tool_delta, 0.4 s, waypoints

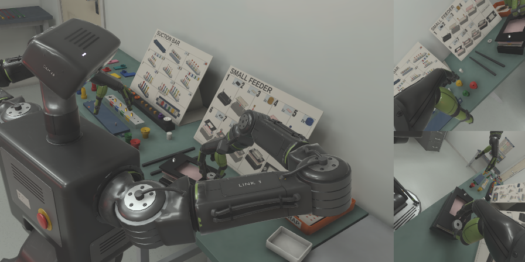R 73 654 888, 0 100 0, -76 0 64, 20, tips 15 30 124, 24 64 125, 6 65 125, -10 40 58, -21 41 52. L -247 596 1153, 0 100 0, -92 0 -39, 96, tips 15 9 124, 21 -103 125, 4 -102 125, -12 -103 122, -28 -102 104. Base. Camera 1563, 2 50 87, 100 -5 0

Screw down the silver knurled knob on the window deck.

R499500500499499566485t502517495i498490497m500492497r499501499l500501499 L500500500500500500499t500500500r500500500l500499500 B500500500
